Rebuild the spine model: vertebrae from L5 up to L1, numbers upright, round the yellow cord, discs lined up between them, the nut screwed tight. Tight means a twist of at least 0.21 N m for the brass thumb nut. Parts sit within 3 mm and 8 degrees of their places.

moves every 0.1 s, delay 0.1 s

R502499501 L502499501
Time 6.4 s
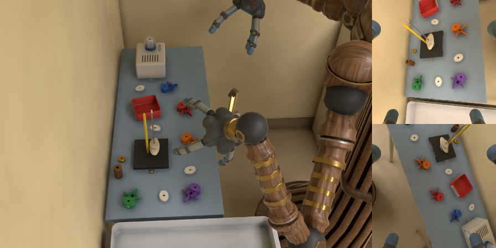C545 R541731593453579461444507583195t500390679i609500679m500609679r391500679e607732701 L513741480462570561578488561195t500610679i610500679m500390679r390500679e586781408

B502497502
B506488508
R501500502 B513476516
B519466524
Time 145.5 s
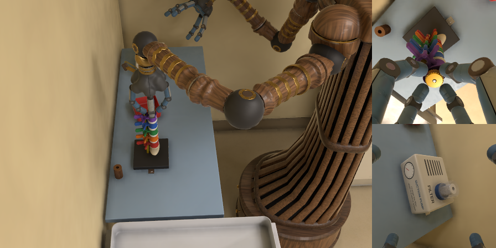C545 R493783698430550449434484574195t500390679i609500679m500609679r391500679e619813710 L466769536501600500478500598029t500524679i525500679m500476679r475500679e539699461

L501499500500478500500t500501500i495500500m500506500r505500500
Lt500499500i499500500m500502499r502500500
Lt500495497i496500497m500506496r505500497
Lt500491496i492500495m500510494r509500494
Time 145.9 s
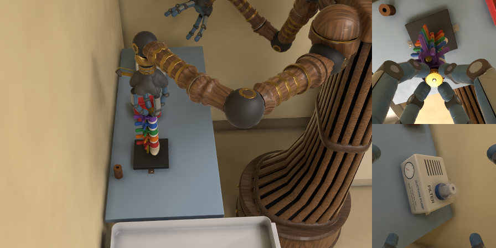C545 R493783698430550449434484574195t500390679i609500679m500609679r391500679e619813710 L467769536501600500452500588025t500523679i523500679m500478680r478500680e539698461

L501500500500500501500r509500495
Lt500494497i493500497m500509496r508500496
L501498500500514500500r508501496e498499502
L501499500500534500500t500494497m500510495
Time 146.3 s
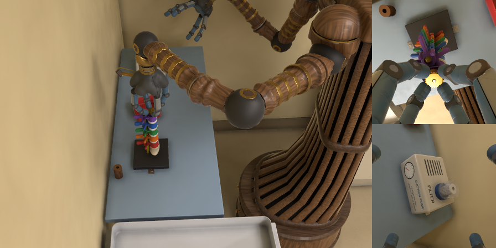C545 R493783698430550449434484574195t500390679i609500679m500609679r391500679e619813710 L467769536500600500454500589023t500522679i522500678m500479679r479500678e539698461

L501499500500544500500t500493497i492501496m501511495r509500496e497505502
L501499500500545500500t500492496i491501495m501512494r511499494
L502499500500546500500
L502499500500546500500e498506501
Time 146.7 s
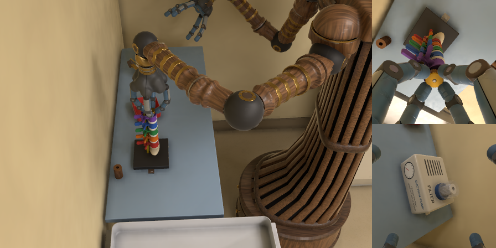C545 R493783698430550449434484574195t500390679i609500679m500609679r391500679e619813709 L466769536500600500518500598022t500522679i521499678m499480679r479501678e539700461

L501498500500546500500
L502498500500546500500m501512494e497506502
L502499500500546500500
L502499500500545500500e497503503
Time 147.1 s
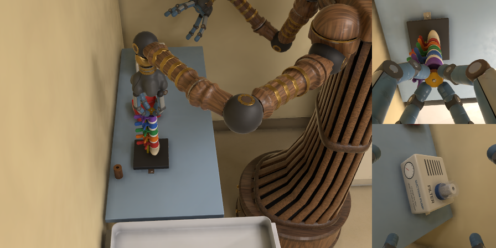C545 R493783698430550449434484574195t500390679i609500679m500609679r391500679e619813709 L466769536500600500578500562022t500522679i522499678m499480679r479501678e539702461

L502498500500545500500
L502498500500546500500e497505502
L502498500500546500500i490502495r510498495
L502499500500546500500e497502503
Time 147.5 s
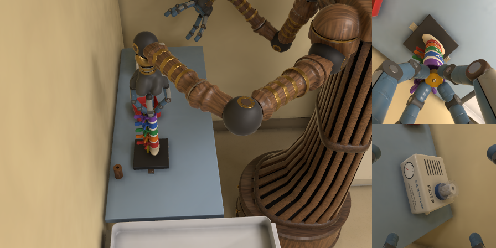C545 R492783698430550449434484574195t500390679i609500679m500609679r391500679e619813709 L466769536500600500600500496022t500522678i522499678m499479679r479501678e539704461

L502498500500546500500
L501498500500546500500
L501498500500546500500e497502503
L502498500499545500500
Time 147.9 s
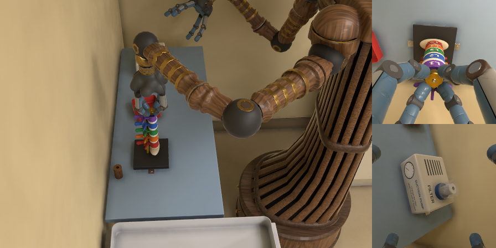C545 R493783698430550449434484574195t500390679i609500679m500609679r391500679e619814710 L466769536500600500579500438022t500521678i522500678m499479679r479500678e539707461

L502498500499545501500
L501498499500546500500e498505501
Re500497498 L501498499500546500500
L502499499500546500500e498501502
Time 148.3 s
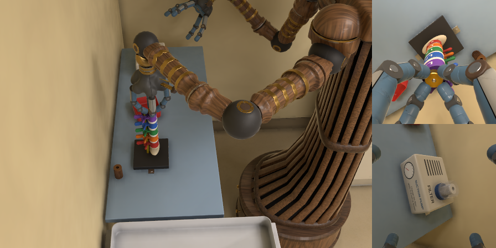C545 R492783698430550449434484574195t500390679i609500679m500609679r391500679e619813709 L466769536500600500511500401022t500521678i522500678m499479679r479500678e538708461

L501498500500546500500
L501498500500545500500i492502496m503513493e498501502
L501498500500545501500
L501498500500546501500e498501502
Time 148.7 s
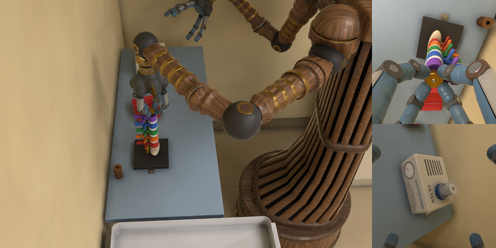C545 R493783698430550449434484574195t500390679i609500679m500609679r391500679e619813710 L467769536500600501451501413022t500521678i521500678m499479679r479500678e538709461

L501498499500546500500
L501498499500546500500
L501498499500546501500t500494497i493501497m501511495r509500496e498501502
L501498500500546501500t500498499i497500499m500504498r503500499
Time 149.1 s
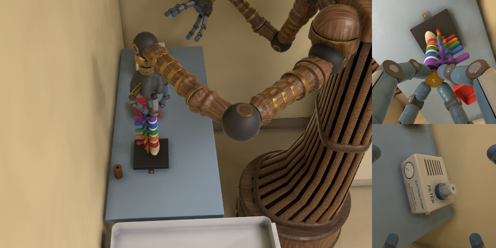C545 R493783698430550449434484574195t500390679i609500679m500609679r391500679e619813710 L467769536500600501403501474022t500521678i521500678m500479679r479500678e538711461

L501498500500545500500t500501500i501500500m500499500r499500500
L501498500500545500500t500501500e498500502
L501499500500546501500t500502500i502500500m501498500r499499500
L502499500500542501500t500502500i503500500m501498500r498499500
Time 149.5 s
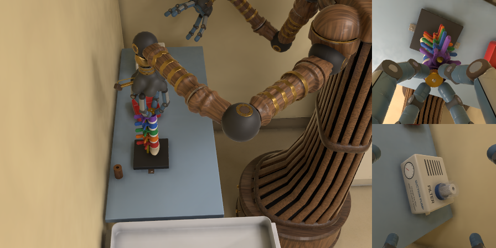C545 R492783698430550449434484574195t500390679i609500679m500609679r391500679e619813710 L466769536500600500410500543026t500523679i523500678m499477680r477501679e538711461

L502499500500524500500t500503500m501497500r497499500
L501499500500507500500
Lm500497500r498500500
Lt500501500i501500500
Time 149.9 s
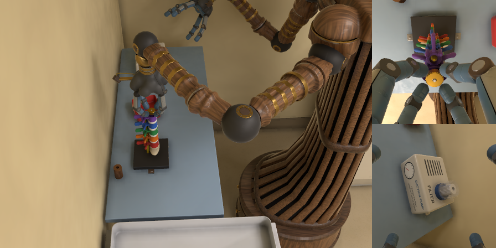C545 R493783698430550449434484574195t500390679i609500679m500609679r391500679e619813710 L466769536500600500427500568033t500526679i525500678m500474679r474500679e538712461

Lm500499499
Li501500501
L502500501i501500501
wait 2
L502498500500497500500
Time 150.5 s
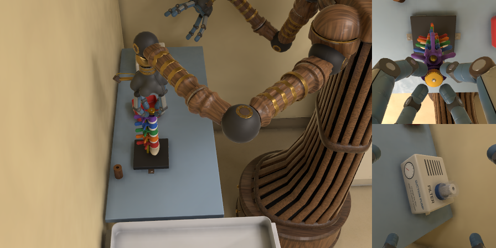C545 R493783698430550449434484574195t500390679i609500679m500609679r391500679e619813710 L467769536500600500427500568034t500527679i527500679m500473679r474500679e538712461

L502498500500481500500e498497502
L501499500500463500500
L501500500500455500500e498498502
L501500500500454500500
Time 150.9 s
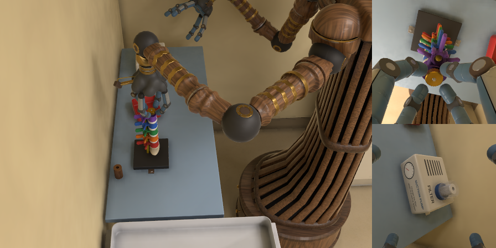C545 R493783698430550449434484574195t500390679i609500679m500609679r391500679e619813709 L467769536500600500407500536034t500527679i527500679m500473679r474500679e538711461

L501499500500454500500e499498501
L502499500500454500500
Re499500501 L502498500500455500500e498496502
L501499500500455500500
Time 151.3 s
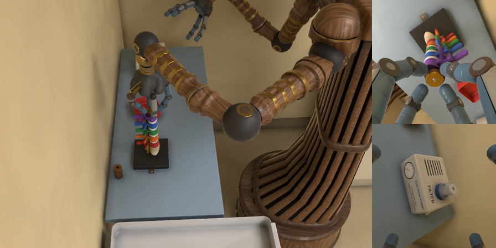C545 R493783698430550449434484574195t500390679i609500679m500609679r391500679e619813709 L467769536500600501406500466034t500527679i527500679m500473679r474500679e538711461

L501499500500454500500e498498502
Re498501504 L501499501500454500500
L501499500500454500500e498498502
L501499500500455500500
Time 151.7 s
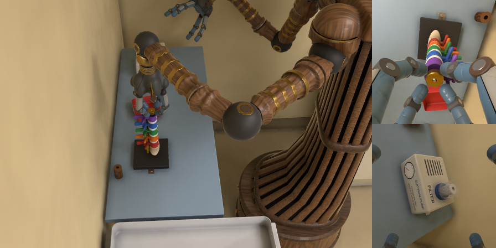C545 R493783698430550449434484574195t500390679i609500679m500609679r391500679e619813709 L467769537499600500451500413034t500527679i527500679m500473679r474500679e538709461

L501498500500455500500e498496502
L502500500500454500500
L501499500500454500500e498497502
Re498501505 L501499500500455500500e498496503
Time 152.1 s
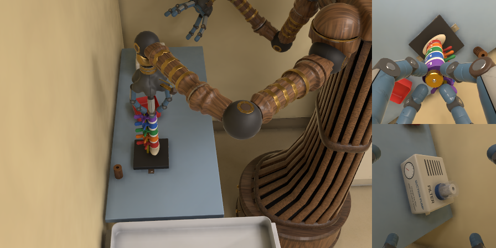C545 R493783698430550449434484574195t500390679i609500679m500609679r391500679e619813709 L467769536499600500520500402034t500527679i527500679m500473679r474500679e539708461

L501499500500455500500
L501500501500454500500e498499502
L501498500500454500500e498495502
Re499500502 L502499500500454500500e499495502
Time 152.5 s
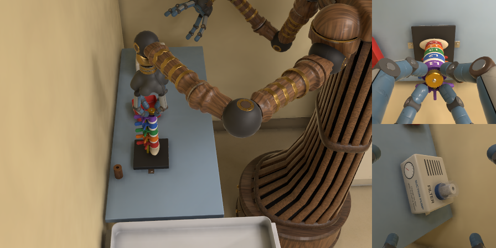C545 R493783698430550449434484574195t500390679i609500679m500609679r391500679e619813709 L467769537500600499579500438034t500527679i527500679m500473679r474500679e538707461

L501500500501455500500
L501499500501455500500e499499501
L501498500500454500500
L501499500500454500500e498494503
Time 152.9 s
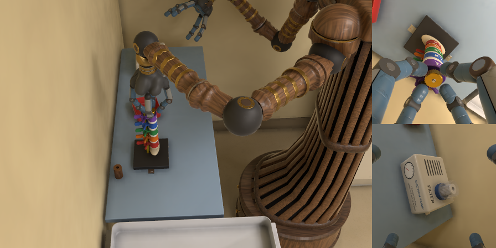C545 R493783698430550449434484574195t500390679i609500679m500609679r391500679e619813709 L467769536500600500600500504034t500527679i527500679m500473679r474500679e539705461

L501500500500455500500
L502499500500455500500
L502498500500454500500e499497501
L501499500500454500500e499493502
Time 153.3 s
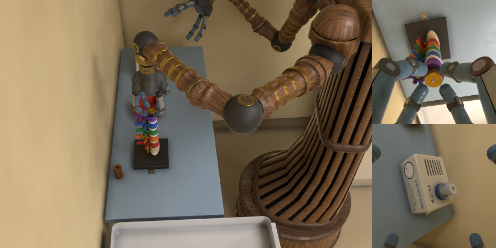C545 R493783698430550449434484574195t500390679i609500679m500609679r391500679e619813710 L467769537501600500573500568034t500527679i527500679m500473679r474500679e539703461

L501499500500455500500
L501500500500455501500e499498501
L501499500500454501500t500499500i498500500m500501500r501500500e500493501
L502499500500454500500t500495500i495500500m500504500r505500500
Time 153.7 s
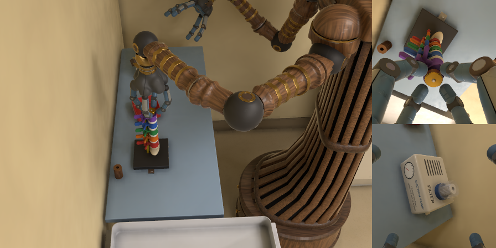C545 R493783698430550449434484574195t500390679i609500679m500609679r391500679e619813710 L467769536500600500520500598034t500527679i527500679m500473679r474500679e539700461

L502499500500454500500i495500500
L501499501500463500500t500495500i494500500m500504500r505500500e499495502
L501499500500482500500t500499500i499500499m500505500r505500500
Lt500501500m500502500
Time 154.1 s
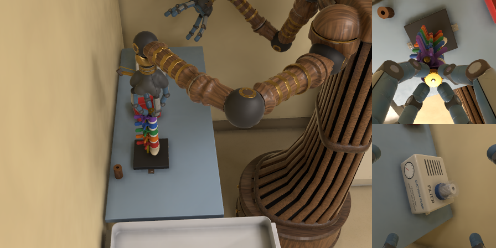C545 R493783698430550449434484574195t500390679i609500679m500609679r391500679e619813710 L467769537501600500453500588025t500522679i523500680m500477679r478500679e539697461

Lt500497498i493500497m500504498r505501497
Lt500493497i488500495m500507496r508500495
Lt500493497m500507496
L501499500500502500500
L502499500500518500500i490499496r508500496
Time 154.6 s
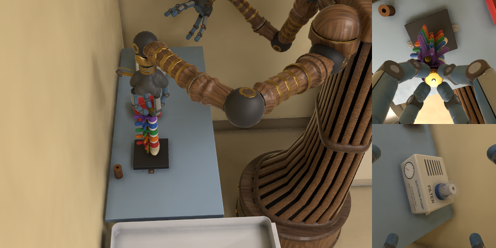C545 R493783698430550449434484574195t500390679i609500679m500609679r391500679e619813710 L467769537501600500452500588023t500521679i522501679m500478678r479500679e539697461

L502499500500536500500
L502499500500544500500t500494497i490501495m501507496e497508501
L502499500500546500500t500493497i489501495m502508496r510499495
L502499500500546500500t500493496i488502494m502510495r511499494e498506501
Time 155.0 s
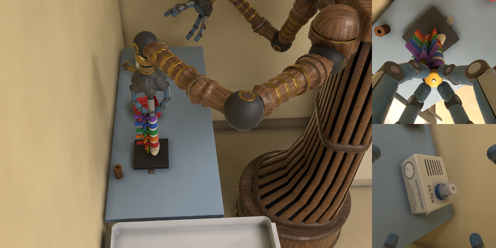C545 R493783698430550449434484574195t500390679i609500679m500609679r391500679e619813710 L467769536501600500487500599023t500521679i522499679m499478678r479501679e539700461

L501499500500546500500t500492496i487502494r512499494
L501499500500546500500i487502493r511499494e497503503
L501499500500546500500
L502498500500546500500
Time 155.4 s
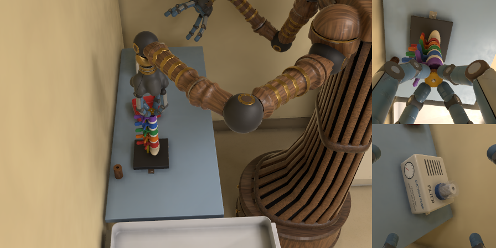C545 R493783698430550449434484574195t500390679i609500679m500609679r391500679e619813710 L467769536500600500562500578022t500521678i521500679m499478678r480500679e539702461

L502498500500545500500e497506502
L501499500500545500500
L502498501500546500500e497502503
L502498501500546500500
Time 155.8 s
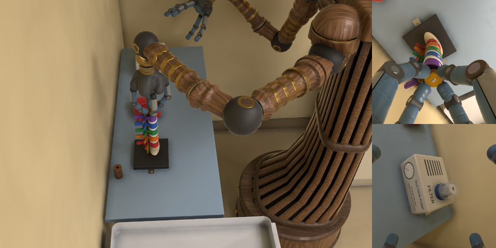C545 R492783698430550449434484574195t500390679i609500679m500609679r391500679e619813710 L467769536500600500598500519022t500521678i521500679m499478678r479500679e539705461

L501498501500546500500e497505502
L501498501500546500500
L502499501500546500500i488503494e497501503
L502498501500546500500
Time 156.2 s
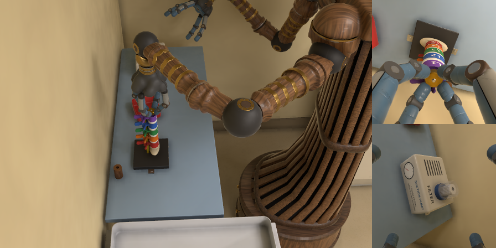C545 R492783698430550449434484574195t500390679i609500679m500609679r391500679e619813709 L467769536500600500587500450022t500521678i521500679m499478678r479500679e539706461

L502498501499546500500
L502498501500545500500m503510494r512498493e498502502
L502498501500545500500
L502498500500546500500
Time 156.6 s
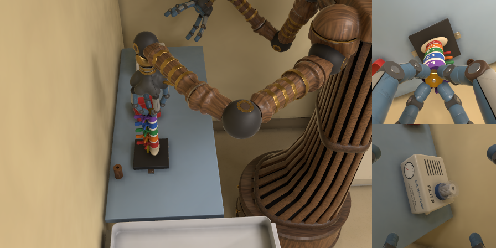C545 R492783698430550449434484574195t500390679i609500679m500609679r391500679e619813710 L467769536500600500533500406022t500521678i521500679m499479678r479500679e538707461

L502498501500546500500e498502502
Re499498498 L502498501500546501500
L502498501500546501500
L502498500500546500500
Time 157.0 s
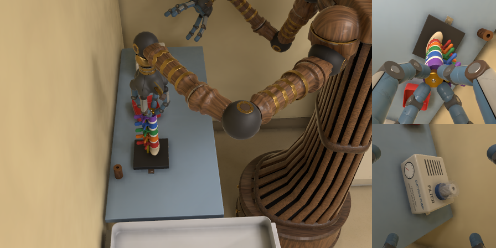C545 R492783698430550449434485574195t500390679i609500679m500609679r391500679e619814710 L466769536500600500464500407022t500521678i521500679m500479678r479500678e538708461

L502498500500546500500e498503502
L502498500500546500500
L502498500500545500500i488503494m501509496r512499494
L502498500500545500500t500495497i492502496m501507497r509499496e498501502
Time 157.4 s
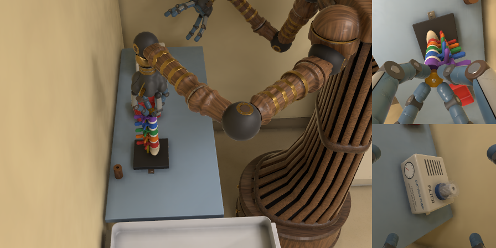C545 R493783698430550449434484574195t500390679i609500679m500609679r391500679e619814710 L466769536500600500416500446022t500521679i521500679m500479677r479500678e538710461

L502498500500546500500t500498499i497500499m500502499r502500499
L502498500500546500500t500501500i501500500m500499500r499500500e498501502
L502498500500546500500t500501500i501500500m500498500r499499500
L502498500500546501500t500501500i502500500m500498500r498499500e498501502
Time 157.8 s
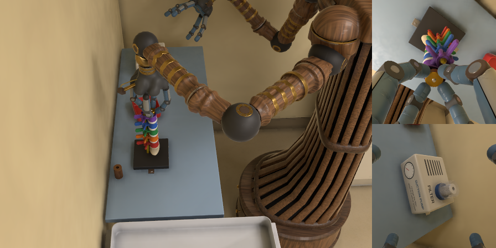C545 R493783698430550449434484574195t500390679i609500679m500609679r391500679e619814710 L467769536501600500402500522024t500522679i522500679m500478678r478500679e538711461

L501499500500538500500t500502500i502500500m500497500r498499500
L501499500500520500500t500502499i503500499r497500499
Lt500502499m500499500
Li503500500r498500500
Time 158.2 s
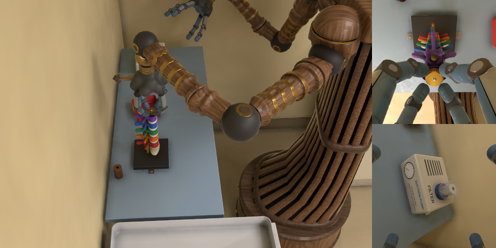C545 R493783698430550449434484574195t500390679i609500679m500609679r391500679e619814710 L467769536500600500427500569030t500525679i524500679m500476678r476499678e538711461

Lt500501500m500499501
L501500500500493500500i501500500m500498501r499500501
L501500500500475500500e499498501
L502499501500459500500
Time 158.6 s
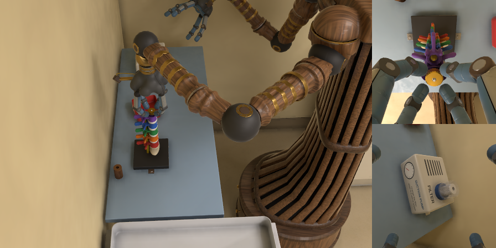C545 R493783698430550449434484574195t500390679i609500679m500609679r391500679e619814710 L467769536500600500424500565032t500526678i527500679m500474678r474500678e538711461

L502498500500454500500
L501499500500454500500e499498501
L501499500500454500500
L501499500500455500500
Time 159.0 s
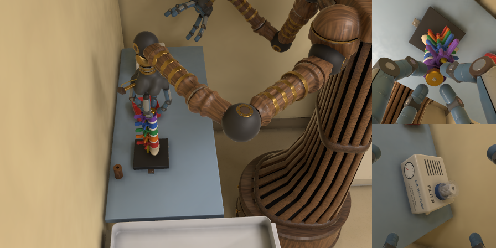C545 R493783698430550449434484574195t500390679i609500679m500609679r391500679e619813710 L467769536500600500400500505033t500526678i527500679m500474679r473500679e538710461

L501500500500455500500e499499501
L501499500500454500500
L502499500500454500500e499497501
L502499500500454500500
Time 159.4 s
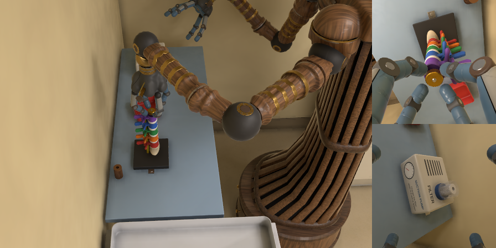C545 R493783698430550449434484574195t500390679i609500679m500609679r391500679e619813709 L467769536500600501421500438033t500526678i527500679m500474679r473500679e538710461

L501499500499454500500e498498502
L501499501500455500500
L501499501500455500500e498498502
L501499500500454500500e498496502
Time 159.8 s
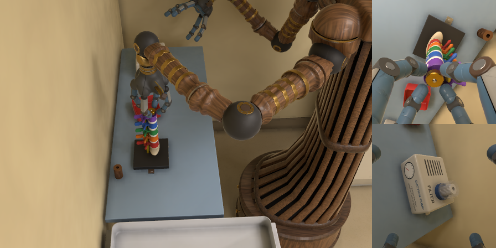C545 R493783698430550449434484574195t500390679i609500679m500609679r391500679e619813709 L467769537500600500480500402033t500526678i527500679m500474679r473500679e538709461

Re498501503 L501499500500454500500
L501499500500454500500e498498502
Re499500504 L501499500500455500500e498495502
L501499500500455500500
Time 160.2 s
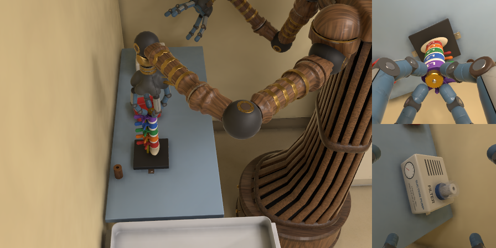C545 R493783698430550449434485574195t500390679i609500679m500609679r391500679e619813709 L467769536500600500549500413033t500526678i527500679m500474679r473500679e538707461

L502500500500454500500e498500502
L501498500500454500500e499496501
L501499500500454500500
L501499500501454500500e499496502
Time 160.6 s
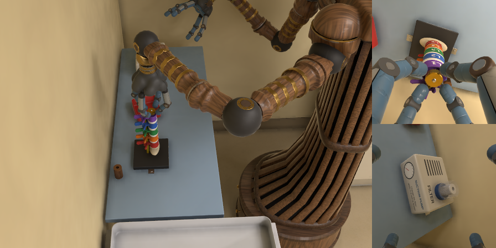C545 R493783698430550449434484574195t500390679i609500679m500609679r391500679e619813709 L467769537500600499591500458033t500526678i527500679m500474679r473500679e538705461

L501499500501455500500
L501499500500455500500
L502498500500454500500e498496502
L502499500500454500500
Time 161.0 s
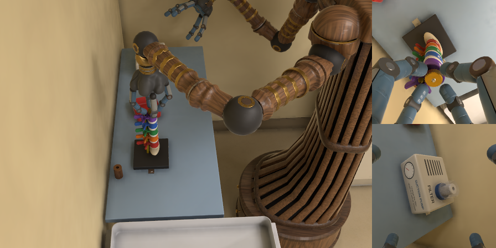C545 R493783698430550449434485574195t500390679i609500679m500609679r391500679e619814710 L467769536500600500594500535033t500526678i527500679m500474679r473500679e539704461

L501499500500455500500e499494502
L501500500500455500500
L501499500500454500500
L501499500500454501500e499497501
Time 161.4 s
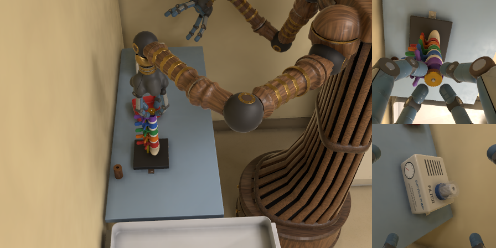C545 R493783698430550449434484574195t500390679i609500679m500609679r391500679e619814710 L467769536501600500555500583033t500526678i527500679m500474679r473500679e539701461

L501499500500454501500t500498500i497500500m500503500r503500500e499492502
L502499500500455500500t500496500i495500500m500504500r505500500
L502499500500455500500m500504500r505500500
L501499500500468500500t500496500i495500500m500505500r505500500e499495502
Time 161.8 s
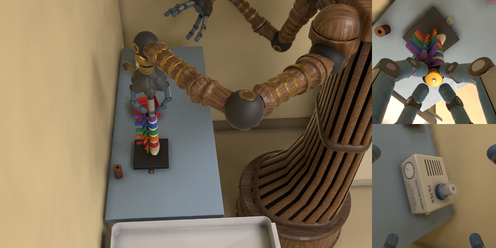C545 R493783698430550449434484574195t500390679i609500679m500609679r391500679e619813710 L467769536500600500479500598029t500525678i525500679m500475679r476500679e539699461

L501499500500487500500t500498500i499500500m500505500r505500500
Lt500499500i498500499m500501499r502501499
Lt500497498i493500496m500505497r506501496
L501500500t500493496i488499494m499509494r510501494
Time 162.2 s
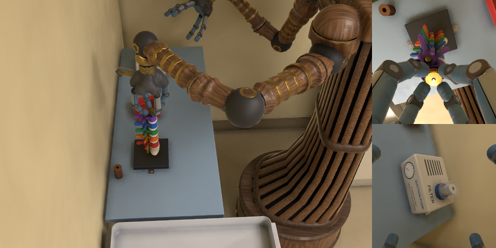C545 R493783698430550449434484574195t500390679i609500679m500609679r391500679e619813710 L467768536501600500451500587025t500523679i524500680m500478679r479499680e539697461

hold
L501499500500506500500r510501495
L501499500500524500500m500509496
L501499500500540500500t500493496i488500494m501510495r511501494
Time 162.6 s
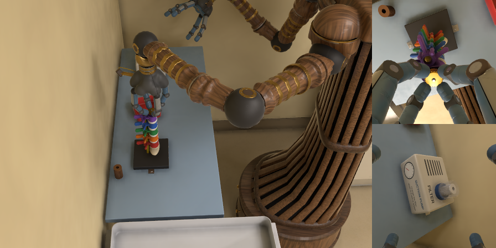C545 R493783698430550449434484574195t500390679i609500679m500609679r391500679e619813710 L467769536501600500455500589023t500522678i522500679m500479678r479500679e539698461

L502499500500545500500i489501494r512499494e498505501
L502499500500546500500i489502494
L502499501500546500500m502510495r511499494
L501499501500546500500e497506502
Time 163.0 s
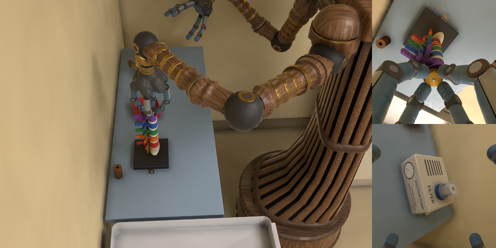C545 R493783698430550449434484574195t500390679i609500679m500609679r391500679e619813710 L467769536501600500519500598022t500521678i522499678m499479678r480500678e539701461

L501499501500546500500
L502499501500546500500e498505501
L502499501500546500500
L502499501500546500500e498503502
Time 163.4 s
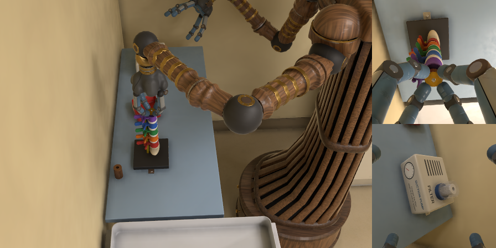C545 R493783698430550449434484574195t500390679i609500679m500609679r391500679e619813709 L467769536500600500573500569022t500521678i522499678m499479678r480500678e539703461

L502499501500545500500
L502498501500545500500
L502498501500546500500e497505502
L502499501500546500500
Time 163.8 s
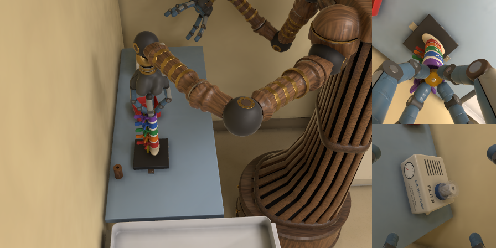C545 R493783698430550449434484574195t500390679i609500679m500609679r391500679e619813710 L467769536500600500600500496022t500521677i522499678m499479678r479500678e539705461

L502499501500546500500e497502503
L502499501500546500500
L502498501500546500500t500494498i489503495m503511495r511499495e497502503
L502499500500546500500
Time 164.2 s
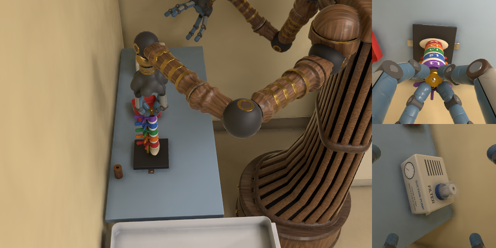C545 R493783698430550449434484574195t500390679i609500679m500609679r391500679e619813710 L466769536499600500573500432022t500521677i522499678m499479678r479500678e539707461

L503499500500546500500
L503499500499546500500e497502503
L502499501499546500500r512498494
L502499501500545500500e497502503
